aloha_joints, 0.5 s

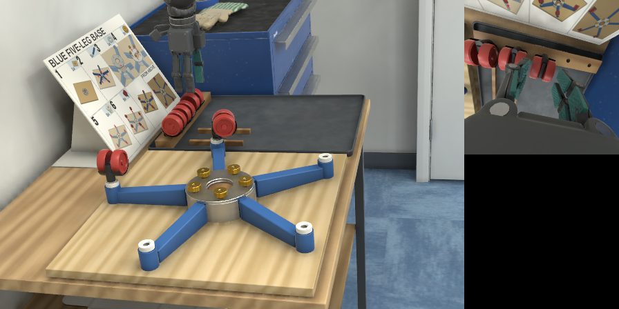R joints 118 4 -30 70 28 -50 154, 891 -522 126, 4 -8 -100, -17 -98 7, 53. Torso joints 624. Base. Camera 481 1058 657, 18 -89 -42, -98 -15 -10
[2.061, 0.062, -0.524, 1.230, 0.488, -0.878, 2.693, 0.48, 0.624, 0.000, 0.000, 0.000]

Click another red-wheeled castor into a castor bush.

[2.086, 0.063, -0.507, 1.301, 0.515, -0.753, 2.659, 0.48, 0.624, 0.000, 0.000, 0.000]
